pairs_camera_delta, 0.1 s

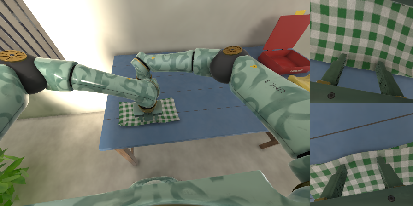R -46 -18 603, 1 65 76, 99 -9 7, 56. L -29 74 537, -1 52 85, 99 -8 6, 56. Base. Head -7 54. Camera 509, 0 -58 -81

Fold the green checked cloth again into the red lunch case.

R: position x=+2 y=+7 z=+5 grip=+1 | L: position x=+2 y=+6 z=+7 rotation rx=-0.1 ry=-0.2 rz=-0.3 | base forward=+0 left=+0 turn_left=+0.0 | head pan=+0.1 tilt=-0.2
